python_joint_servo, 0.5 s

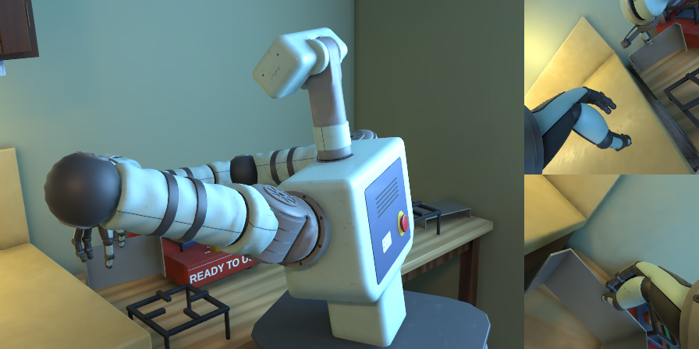R joints 83 22 -62 75 74 -124 137, 620 -46 161, 10 -7 -99, 83 -54 13, 0, tips 14 36 103, 20 45 105, 5 44 105. L joints 124 91 -109 136 90 -65 85, 441 223 263, 0 0 -100, -99 17 0, 50, tips 13 -8 104, 20 -71 105, 6 -71 106. Torso joints 228. Base. Camera -328 1012 724, 44 -85 -28, -89 -45 -4
right.servo_j([1.448, 0.390, -1.089, 1.312, 1.288, -2.171, 2.384])
right.gripper.move(0.000)
right.move_thumb(0.014, 0.036, 0.103)
right.move_index(0.020, 0.045, 0.105)
right.move_middle(0.005, 0.044, 0.105)
left.servo_j([2.170, 1.586, -1.895, 2.368, 1.570, -1.132, 1.491])
left.gripper.move(0.050)
left.move_thumb(0.013, -0.008, 0.104)
left.move_index(0.020, -0.071, 0.105)
left.move_middle(0.006, -0.071, 0.106)
torso.move(0.228)
base.move(0.000, 0.000, 0.000)

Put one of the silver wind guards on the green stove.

right.servo_j([1.634, 0.426, -0.972, 1.302, 1.560, -2.420, 2.427])
right.move_thumb(0.020, 0.075, 0.072)
right.move_index(0.014, 0.021, 0.091)
right.move_middle(0.003, 0.022, 0.089)
left.servo_j([2.173, 1.587, -1.893, 2.369, 1.574, -1.135, 1.491])
left.move_thumb(0.013, -0.008, 0.105)
left.move_middle(0.006, -0.071, 0.105)
